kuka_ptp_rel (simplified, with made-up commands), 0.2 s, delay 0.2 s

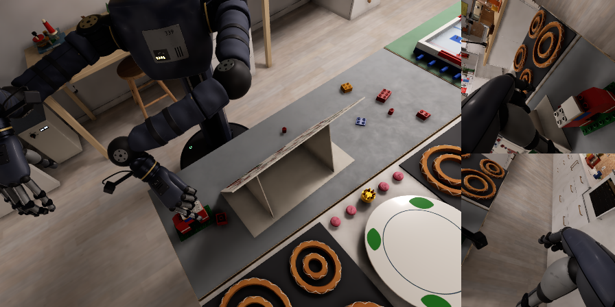R joints 84 43 -52 92 -112 92 -154, 610 -226 334, 0 0 -100, 97 25 0, 96, tips 15 -12 123, 21 106 124, 4 106 125, -13 107 122, -28 104 102. L joints 92 2 -100 69 58 -106 87, 604 48 149, -17 35 -92, -87 -50 -3, 72, tips 15 12 123, 15 -106 124, 6 -44 74, -10 -40 66, -21 -39 60. Torso joints 667. Base. Camera 893 267 796, -55 -12 -83, 4 98 -17

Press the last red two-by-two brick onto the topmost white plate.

L: PTP_REL {A1 -0.55, A2 2.44, A3 -0.03, A4 2.39, A5 -0.68, A6 1.77, A7 -0.39}
L: GRIP(47.5)
L: SET_thumb({thumb_x 0.2, thumb_y -6.5, thumb_z -0.8})
L: SET_index({index_x 0.0, index_y 8.0, index_z -0.1})
